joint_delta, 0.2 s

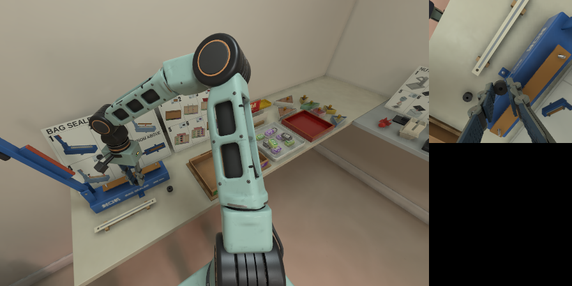R joints 31 45 63 107 -47 58 -88, 488 129 114, 2 2 -100, 64 77 2, 23. Torso joints 350. Base. Camera -10 90 673, 62 -39 -68, -54 -84 0

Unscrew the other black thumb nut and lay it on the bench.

R535445443572538430713477 B500500500
